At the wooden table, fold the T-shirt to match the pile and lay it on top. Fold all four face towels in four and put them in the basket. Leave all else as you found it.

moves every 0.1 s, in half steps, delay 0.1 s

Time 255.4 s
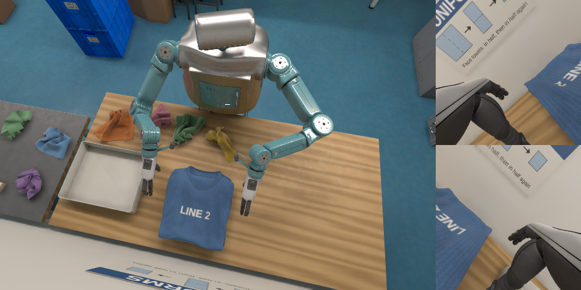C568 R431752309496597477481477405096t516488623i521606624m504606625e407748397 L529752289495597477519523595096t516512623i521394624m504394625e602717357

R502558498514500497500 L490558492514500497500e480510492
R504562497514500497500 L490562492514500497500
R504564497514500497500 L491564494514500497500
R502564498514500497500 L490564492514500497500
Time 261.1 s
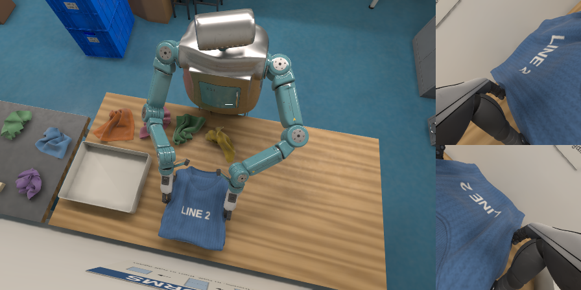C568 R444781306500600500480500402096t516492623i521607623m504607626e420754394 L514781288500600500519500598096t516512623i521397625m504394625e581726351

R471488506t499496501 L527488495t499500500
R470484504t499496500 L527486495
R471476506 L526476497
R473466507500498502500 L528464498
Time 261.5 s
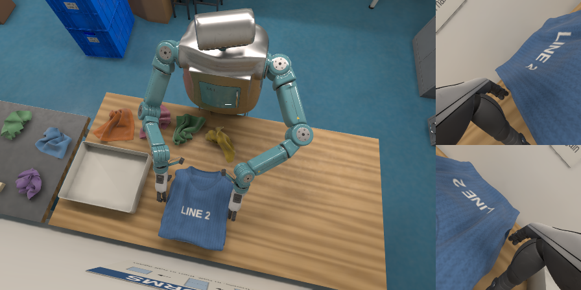C568 R438779307500600500480500402096t515489623i521605624m504606626e415753395 L519779287500600499520501598096t515512623i521395624m504394625e586725352

R474448511 L529450502
R476434513500500500500 L527436505e531464502
R478428513 L525428505
R482430510 L524428508
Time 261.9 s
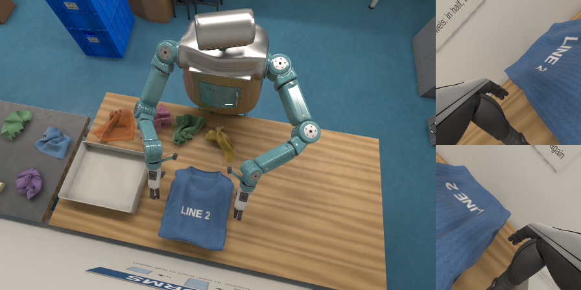C568 R433769309499600500481500402096t515488623i521604625m504606626e411749395 L525769288500600499520501598096t515512623i521395624m504394625e592720352

R485440509 L518440507
R489454508 L513456506
R495476503 L505476503
R498492500 L502490500
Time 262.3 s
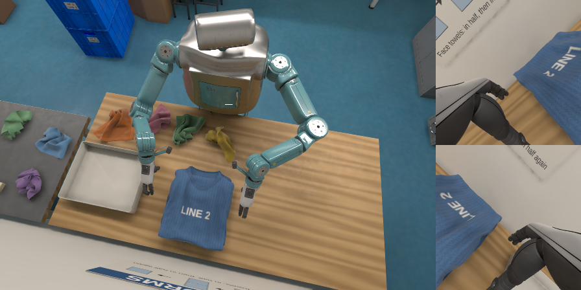C568 R429756311500600500481499402096t515488623i521604625m504606626e408744393 L529756289500600499520501598096t515512623i521395624m504394625e596714353

hold
L500500500
hold
R500490500e504492501 L500490502e497510505
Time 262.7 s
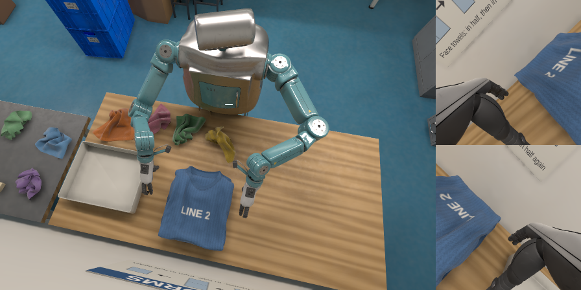C568 R429755311500600500481500402096t515488623i521604625m504606626e408744392 L529755289500600499520501598096t515512623i521395624m504394625e596714353

R500472500e513480502 L500474502e488518511
R500456502e521468502 L500458502e480514514
R502452502e521462504 L500452500e476508515
R500456500e521462504 L500456500e474504515
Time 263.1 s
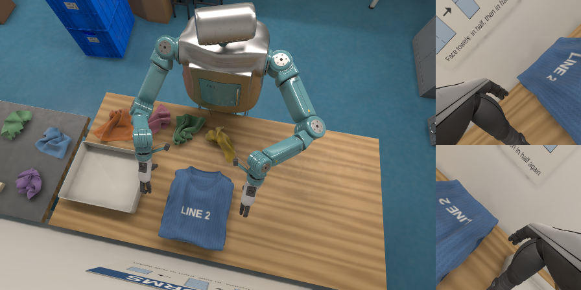C568 R429748312500600500481500402096t515488623i521604625m504606626e410740392 L529748289500600499520501598096t515512623i521395624m504394625e594716354

R500468500e520466506 L500468498e473504516
R500484498e518480507 L500484498e474514513
Re513496504 L500498498e482518510
R500504498
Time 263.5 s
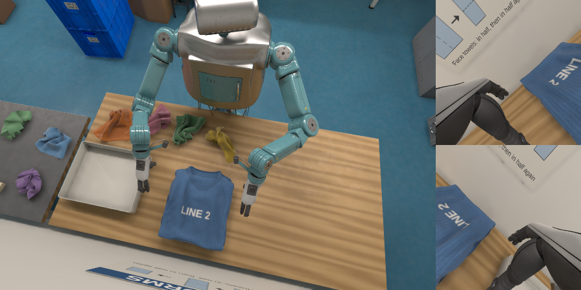C568 R429742311500600500481500402096t515488623i521604625m504606626e414733393 L529742289500600500520500598096t515512623i521395624m504394625e588717357

hold
hold
hold
B496502500
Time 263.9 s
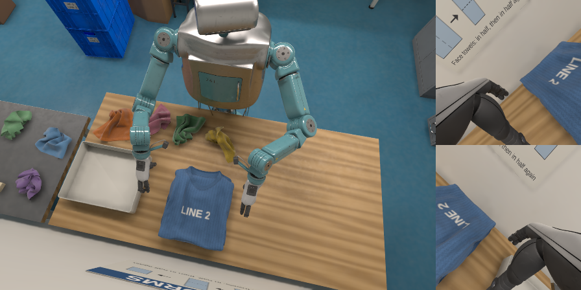C568 R429742311500600500481500402096t515488623i521604625m504606626e415733393 L529743289500600499520501598096t515512623i521395624m504394625e587719358

L500500500 B487507500
B475513500
B464519501
B455524501
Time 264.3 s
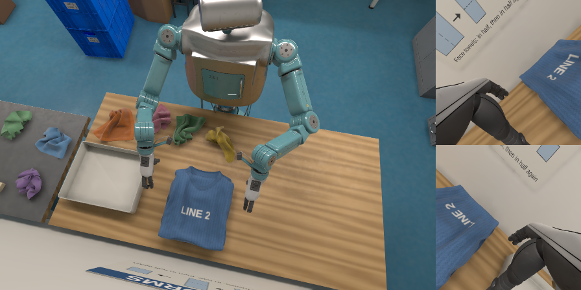C568 R434743317500600500481500402096t515488623i521604625m504606626e419733398 L534743295500600500520500598096t515512623i521395624m504394625e591719362

B449527501
B447528501
B447528501
R500500500 B451526501
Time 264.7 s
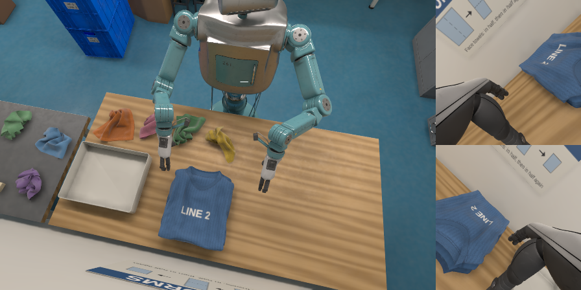C568 R451742337500600500481500402096t515488623i521604625m504606626e434733417 L551742316500600499520501598096t515512623i521395624m504394625e606719382

B458522501
B467517501
B478512500
B490505500
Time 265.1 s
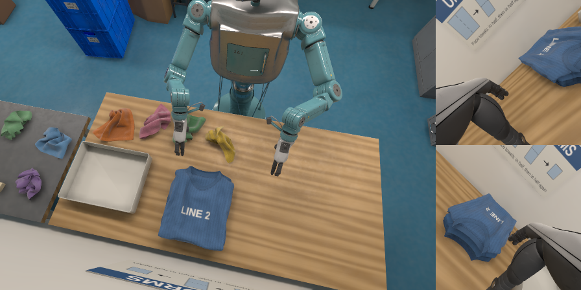C568 R464742353499600500482500402096t515488623i521604625m504606626e448733433 L564742331500600499519501598096t515512623i521395624m504394625e620719399

hold
hold
hold
hold
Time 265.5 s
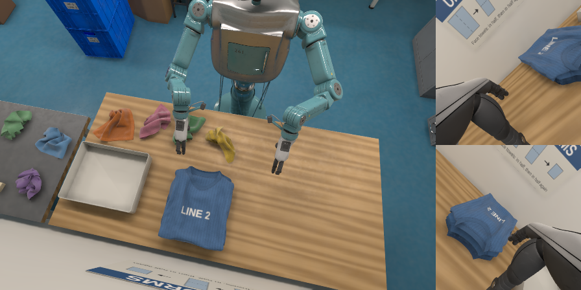C568 R464743353500600500482500402096t515488623i521604625m504606626e449733435 L564743332500600499519501598096t515512623i521395624m504394625e622719401

hold
hold
R496502503499500496500t500501500i500499500m500498499 L482508503t500499500i500502500m500502500
R495502507497500495500t500505501i500496501m500498500 L465518509500502500500t500496501i500503501
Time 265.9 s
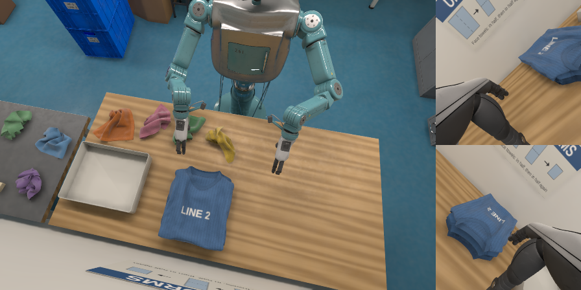C568 R464742354500600500482500402096t515488623i521604625m504606626e449733435 L564743332500600499519501598096t515512623i521395624m504394625e622719401

R492506512494500491500t500521504i500486503m500492500 L446530515500504500500t500482504i500512503m500507501
R491508514493502487500t500506501i500499500m500496500 L432538519500504500500t500492501i500502500m500505500
R491508518493502487500t500503500m500496500 L427544521500504500500t500490500i500505499m500509500
R492506522493502487500t500497498i501506497m500496499 L429548520500506500500t500495499i500501498m500511500
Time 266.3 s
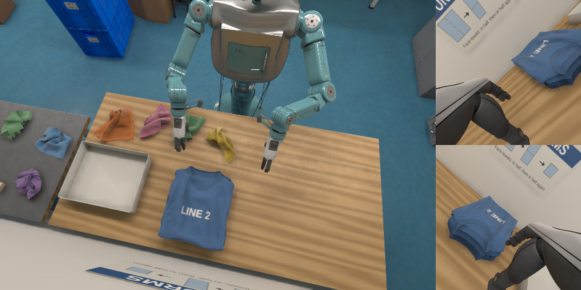C568 R463744356508600496481497402080t515500626i521591628m504600625e448736439 L552749335500600500522500598082t515500626i521406628m505400625e615722401

R492506524493502485500t500501499i501500498m500495500 L432550518500506500500t500493499m500512500
R492504524493500485500t500503500i500497498m500493500 L434552517500504500500t500490500i500506499m500512500
R491504524491500487500t500505500i500494499m500494500 L436554517500504500500t500490500i500510500m500512500
R491504526491502487500t500505500m500493500 L438556516500506500500t500490500i500510500m500512500
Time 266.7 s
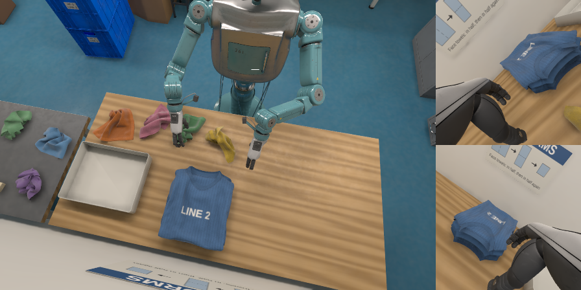C568 R462744361517598490480494402078t515500625i521592626m504594625e446741446 L537760339500600500525500597064t515491625i521410626m505414625e605727401

R491504528493502485500i500496500m500495500 L440556516t500491500i500510500m500512500
R491502528493500485500t500504500i500495500m500495500 L442558516500504500500t500491500i500511500m499505500
R492500530495500483500t500504500i500495500m500495500 L446560515t500498500i500510500m499505500e457512511
R492500532496500478500t500504500i500495500m500495500 L448562514t500497500i500506500
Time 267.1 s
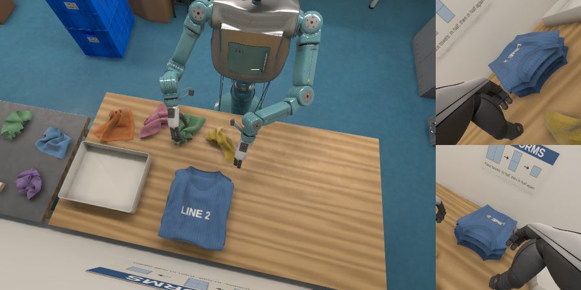C568 R460745367527595484478490403066t515505624i521586625m504587625e444746453 L524772342501600500529499596041t515481625i521424626m504426625e595731404

R492502532495500476500t500504500i500495500m500495500 L455558511t500498499i500503499
R494502530496500480500t500504500i500495500m500495500 L461554510t501487498i500508498m501505499
R496502523497500484500t500504500m500496500 L473542507t500499500i500502500m500501500
R497502515498500488500t500504500 L483530505t500492499i500506499m500503499
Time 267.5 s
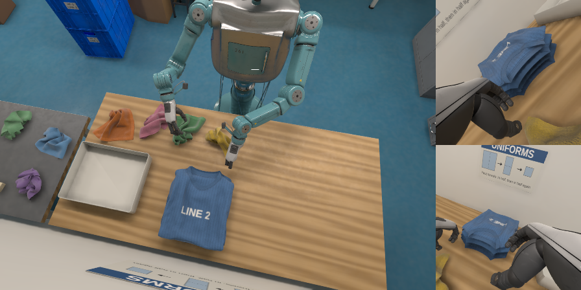C568 R459745373541589481476491403056t515510624i521580625m504581625e444750461 L515784345501600500529499596029t516474624i521432625m504430625e586733407

Rt500504500i500497500 L492516502t499504501i500496501m500498500
R500500502t500513499i500491499m500496499
Rt500501500i500499500m500499500
Rt500499500i500503500 L500500500
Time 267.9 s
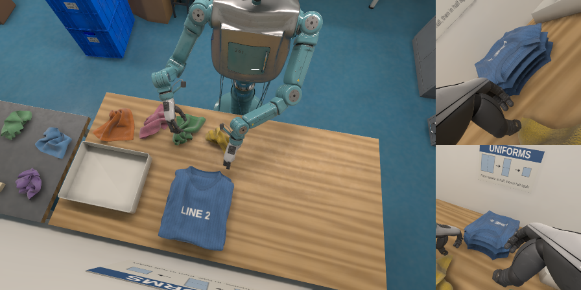C568 R459745374545587481476491403043t515518624i521574625m504578625e444751464 L514787345500600500529500596032t515476624i521429625m504429625e583734408

hold
Rm500501500 L500506500
L498512500
L498516500
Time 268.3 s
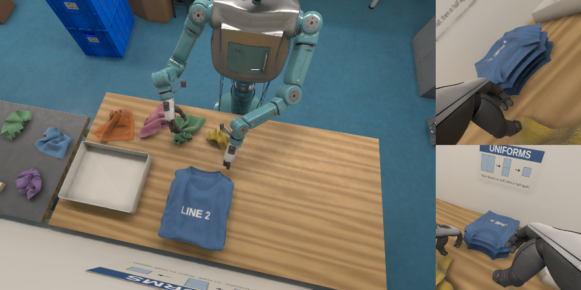C568 R459745374545587481476491403049t515515624i521579625m504579625e444751464 L514788345500600500529500596033t515477625i521429626m504428625e583734408

L500516500
L500514500498502502500
L500514500
L500510500500500500500
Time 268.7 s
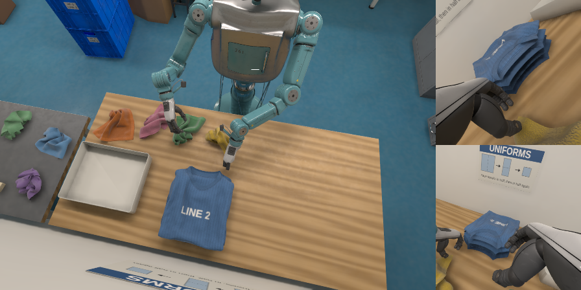C568 R459745374545587481476491403050t515514624i521579625m504579625e444751464 L514791345499600500529501596033t515477625i521429626m504428625e582735409

hold
L500500500
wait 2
L500502500
L500504500
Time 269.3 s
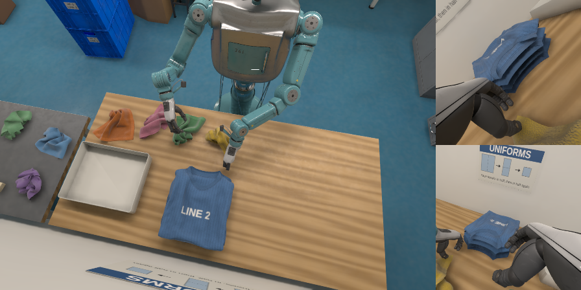C568 R459745374545587481476491403050t515514624i521579625m504579625e444751464 L514792345500600500529500596033t515477625i521429626m504428625e582735409

L500508500
L500510500
L502512500
L502512500
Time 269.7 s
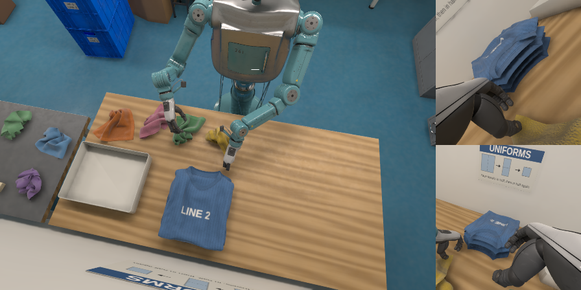C568 R459745374545587481476491403050t515514624i521579625m504579625e444751464 L514794345500600500529500596033t515477625i521429626m504428625e581735410

L500512500
L500510500
L500510500
L500510500
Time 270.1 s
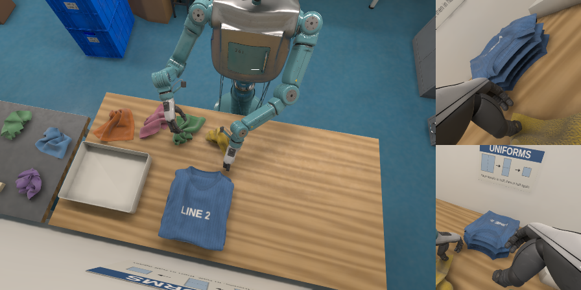C568 R459745374545587481476491403050t515514624i521579625m504579625e444751464 L514796345500600500529500596033t515477625i521429626m504428625e581736410

L500500500t501501500
hold
hold
hold
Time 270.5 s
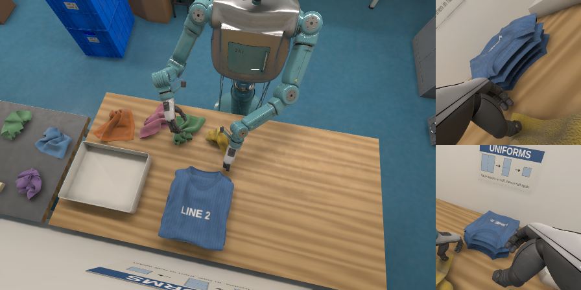C568 R459745374545587481476491403050t515514624i521579625m504579625e444751464 L514796345500600500529500596034t515477624i521429626m504428625e580736410

hold
Lt501501500
hold
L500502498
L500504498
L500504500
Li500502500
Lt500498500
L500506500t501489498i500507498m500503499
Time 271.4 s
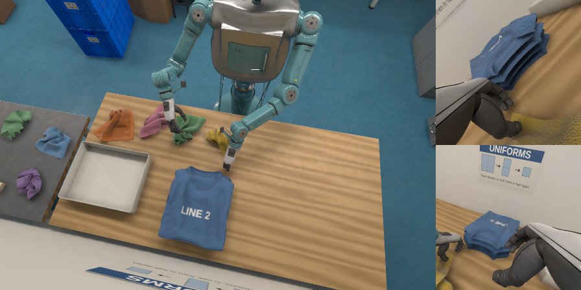C568 R459745374545587481476491403050t515514624i521579625m504579625e444751464 L514796345500600500529500596034t515478624i521429626m504428625e580736410

Lt500497500i500501500m500503500
Lt501491499i500506499
Lt500503501i500497501m500499501
Lt500497500i500502500m500501500
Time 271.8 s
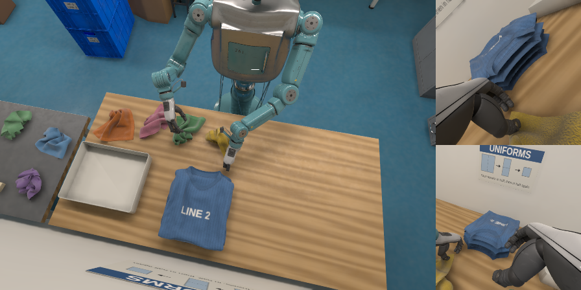C568 R459745374545587481476491403050t515514624i521579625m504579625e444751464 L514796345500600500529500596026t515473624i521433625m504431625e580736410

Lt500502500i500498500m500500501
Lt500498500i500502500m500501500
Lt501489498i500507499m500504499
Lt502480494i500512496m500507497
Lt500502500i500499500m500501500
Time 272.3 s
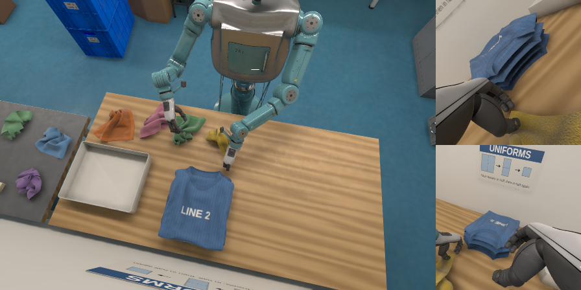C568 R459745374545587481476491403050t515514624i521579625m504579625e444751464 L514797345500600500529500596018t515469623i521437625m504433625e580736410

Lt499507502i500496501m500499501
L500504500t499509503
Lt500495499i500504499m500502499
Lt502484495i500512497m500506498
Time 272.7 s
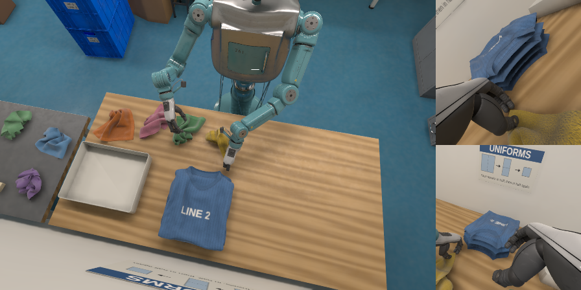C568 R459745374545587481476491403050t515514624i521579625m504579625e444751463 L514797345499600500529501596017t515467623i521436625m504434625e580736410

Lt502479492i499515495m500508497
Lt504471485i499520491m500511496
Lt503479489i499515493m500509497
L500502500t503487494i500512495m500505499
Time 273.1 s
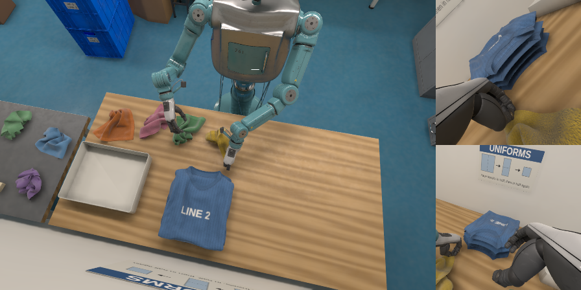C568 R459745374545587481476491403050t515514624i521579625m504579625e444751464 L514797345500600500529500596000t515450617i521446622m504443622e580736410

L500504500t503494498i499510496m500501500
Lt501516507i500493503m500494504
Lt501512506i499495502m500495503
L500506500t502497500i500504499m500501501
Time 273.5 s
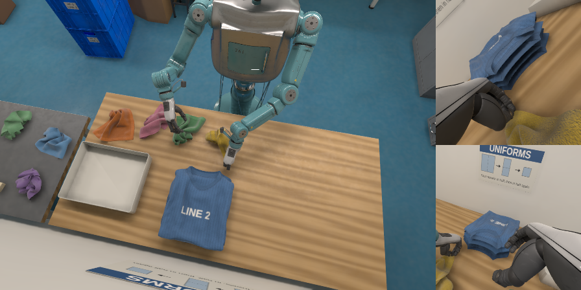C568 R459745374545587481476491403050t515514624i521579625m504579625e444751464 L514797345499600500529501596000t514454620i521445623m504442624e580736410

Lt504479491i499515494m501508497
Lt504475487i499518492m501510496
Lt504480489i499515493
Lt504484492i500514494m500504498
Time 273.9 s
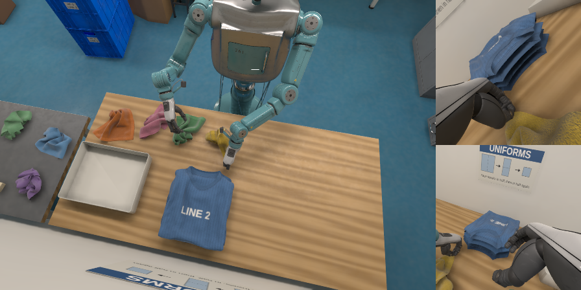C568 R459745374545587481476491403050t515514624i521579625m504579625e444751464 L513797345499600499529501596000t513451620i519445623m505447623e580736410

Lt505486494i501513495m500503499
Lt506476486i501520491m500507497
Lt507474484i500521489m500508496
Lt506474484i499522489m500509496
L502506502
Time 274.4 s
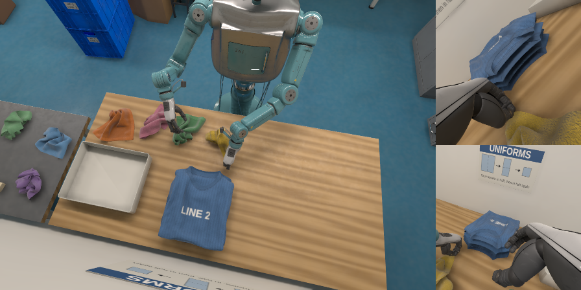C568 R459745374545587481476491403050t515514624i521579625m504579625e444751464 L513797345499600499529501596000t514450620i520445624m504447623e580736410

Lt506475484
Lt506475484i497521489m501509495
hold
Lt506475484
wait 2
L500498500t506476485i497520490m501509496
L502494502t504487493i498513494m501505498
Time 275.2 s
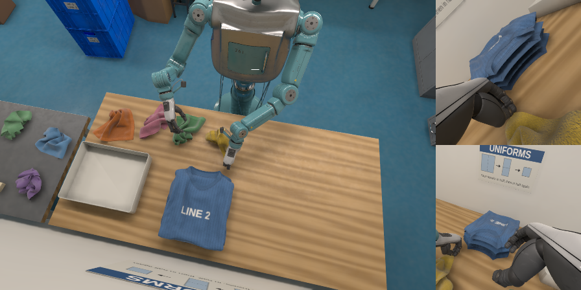C568 R459745374545587481476491403050t515514624i521579625m504579625e444751464 L513797345499600499529501596000t514448619i522447623m504447623e580736410

L502488500t502505502i499502500m500498501e504492491
L500482500502500500500t501516505i500495502m500495502e504488491
L498478500t501518505i500493502m500492502e502490491
L500480500t501513503i499497500m500496501e505496493
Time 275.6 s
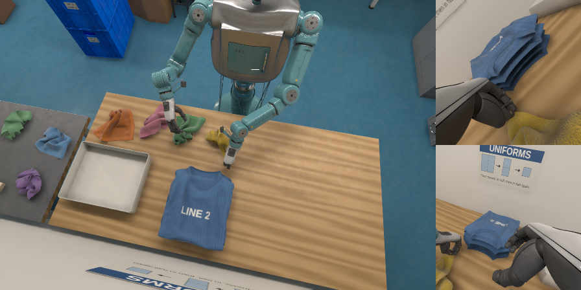C568 R459745374545587481476491403050t515514624i521579625m504579625e444751464 L514795345500600500529500596000t515452621i522445625m504446624e581735409

L500482502t500511501i499493500m500493500
L501484504t500503500i499499500m500499500
L504486507t500507500i500493500m500493500
L504488511500498498500t500502500i500498500m500498500
